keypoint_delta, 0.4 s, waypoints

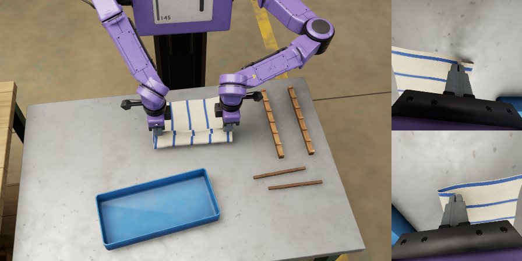R -113 1160 760, 1 100 0, -9 0 100, 2. L 112 1162 779, 0 100 0, 10 0 -100, 2. Base. Camera 1209, 1 84 55, 100 -1 0

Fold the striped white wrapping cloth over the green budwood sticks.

R497528531500500506501499498 L497527528502501498501501507 B500500500
